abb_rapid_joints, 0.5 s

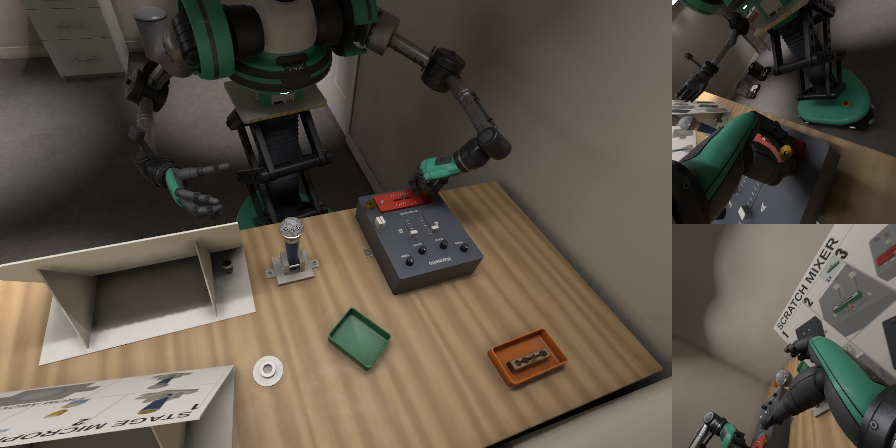R joints -37 26 32 128 142 -32 -3, 393 -299 212, 45 88 16, 89 -46 0, 96, tips 15 -12 123, 21 106 124, 4 106 125, -13 107 122, -28 104 102. L joints 79 39 -70 66 109 -102 -108, 516 209 98, 1 -2 -100, 72 69 0, 17, tips 16 -31 124, 24 -63 125, 6 -63 125, -11 -43 56, -22 -42 51. Torso joints 218. Base. Camera 978 -385 744, -54 37 -76, 48 87 8
T_ROB_R: MoveAbsJ [-37.0,26.2,32.4,127.7,141.6,-32.0,-3.4], vmax, fine, tool0;
T_ROB_R: g_MoveTo 96.0;
T_ROB_R: Set_thumb [14.9,-12.0,123.1];
T_ROB_R: Set_index [21.1,105.6,124.2];
T_ROB_R: Set_middle [3.9,106.3,125.3];
T_ROB_R: Set_ring [-12.6,106.7,121.6];
T_ROB_R: Set_little [-28.1,104.4,102.2];
T_ROB_L: MoveAbsJ [79.2,39.0,-70.1,66.0,108.7,-102.2,-108.4], vmax, fine, tool0;
T_ROB_L: g_MoveTo 16.8;
T_ROB_L: Set_thumb [15.7,-30.9,123.8];
T_ROB_L: Set_index [23.9,-63.0,125.3];
T_ROB_L: Set_middle [5.7,-62.6,124.8];
T_ROB_L: Set_ring [-10.5,-43.3,55.5];
T_ROB_L: Set_little [-22.1,-41.8,50.8];
Set_torso [218.0];
Set_base [0.0,0.0,0.0];

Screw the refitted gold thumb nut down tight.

T_ROB_R: MoveAbsJ [-36.9,26.2,32.3,127.6,141.5,-32.1,-3.5], vmax, fine, tool0;
T_ROB_L: MoveAbsJ [82.0,34.1,-73.6,60.8,106.1,-109.1,-120.5], vmax, fine, tool0;
T_ROB_L: g_MoveTo 22.9;
T_ROB_L: Set_thumb [16.1,-27.2,124.0];
T_ROB_L: Set_index [23.9,-66.6,125.5];
T_ROB_L: Set_middle [5.7,-64.8,125.2];
T_ROB_L: Set_ring [-10.8,-43.7,55.3];
T_ROB_L: Set_little [-21.6,-41.7,50.8];
Set_base [-0.1,0.0,0.0];
